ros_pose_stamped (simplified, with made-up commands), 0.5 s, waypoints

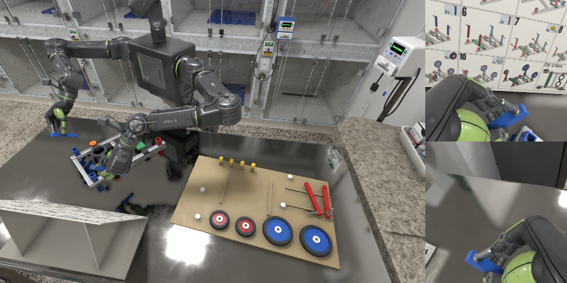R 544 -102 141, 43 61 -66, 56 -76 -34, 8, tips 15 31 124, 23 55 125, 6 55 125, -10 42 56, -22 42 51. L 547 187 123, 24 -70 -67, -74 -58 34, 8, tips 15 -36 124, 24 -59 125, 6 -59 125, -10 -43 56, -22 -42 51. Base. Camera 731 780 725, -60 -41 -69, -57 82 1
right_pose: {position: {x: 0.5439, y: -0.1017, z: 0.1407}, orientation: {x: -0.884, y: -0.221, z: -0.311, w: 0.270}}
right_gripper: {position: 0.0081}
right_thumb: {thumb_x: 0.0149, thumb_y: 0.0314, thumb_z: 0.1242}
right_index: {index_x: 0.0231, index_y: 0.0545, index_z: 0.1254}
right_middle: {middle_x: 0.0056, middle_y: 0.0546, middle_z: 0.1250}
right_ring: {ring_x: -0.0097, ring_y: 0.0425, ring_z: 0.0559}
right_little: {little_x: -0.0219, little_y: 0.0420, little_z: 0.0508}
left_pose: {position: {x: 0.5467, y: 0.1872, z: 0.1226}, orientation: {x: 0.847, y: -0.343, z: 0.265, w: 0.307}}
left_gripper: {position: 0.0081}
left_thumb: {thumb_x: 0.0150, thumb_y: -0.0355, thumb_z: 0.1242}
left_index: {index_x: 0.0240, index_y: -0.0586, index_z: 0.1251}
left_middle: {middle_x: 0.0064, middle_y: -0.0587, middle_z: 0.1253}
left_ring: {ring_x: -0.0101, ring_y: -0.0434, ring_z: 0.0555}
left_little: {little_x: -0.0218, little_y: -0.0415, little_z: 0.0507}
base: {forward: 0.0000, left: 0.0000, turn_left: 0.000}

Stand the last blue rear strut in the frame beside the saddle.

right_pose: {position: {x: 0.5437, y: -0.0998, z: 0.1409}, orientation: {x: -0.885, y: -0.222, z: -0.310, w: 0.268}}
right_gripper: {position: 0.0000}
right_thumb: {thumb_x: 0.0180, thumb_y: 0.0591, thumb_z: 0.1132}
right_index: {index_x: 0.0205, index_y: 0.0408, index_z: 0.1196}
right_middle: {middle_x: 0.0050, middle_y: 0.0406, middle_z: 0.1172}
right_ring: {ring_x: -0.0098, ring_y: 0.0427, ring_z: 0.0557}
right_little: {little_x: -0.0215, little_y: 0.0416, little_z: 0.0512}
left_pose: {position: {x: 0.5465, y: 0.1890, z: 0.1225}, orientation: {x: 0.847, y: -0.343, z: 0.266, w: 0.308}}
left_gripper: {position: 0.0000}
left_thumb: {thumb_x: 0.0181, thumb_y: -0.0635, thumb_z: 0.1119}
left_index: {index_x: 0.0210, index_y: -0.0460, index_z: 0.1195}
left_middle: {middle_x: 0.0053, middle_y: -0.0444, middle_z: 0.1184}
left_ring: {ring_x: -0.0104, ring_y: -0.0428, ring_z: 0.0556}
left_little: {little_x: -0.0214, little_y: -0.0415, little_z: 0.0507}
base: {forward: 0.0043, left: -0.0352, turn_left: -0.041}
